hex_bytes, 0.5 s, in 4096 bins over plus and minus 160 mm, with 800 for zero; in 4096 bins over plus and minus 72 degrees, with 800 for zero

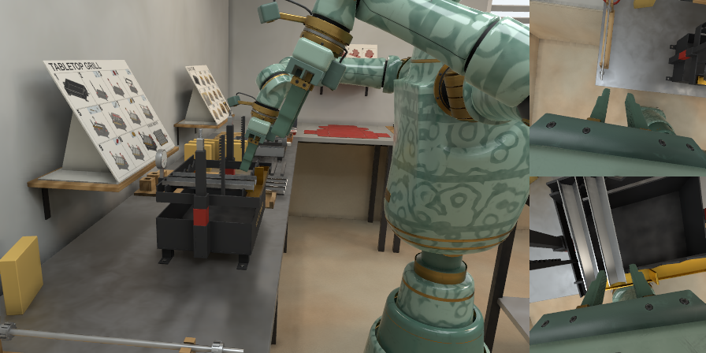R -39 257 1045, -31 95 3, 10 0 100, 42. L 29 96 622, -39 92 2, 20 6 98, 28. Base. Camera 484, 1 27 96, 100 -3 0

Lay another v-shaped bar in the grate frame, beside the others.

752D606F68038067FF95E800800800800800800BDC800800800
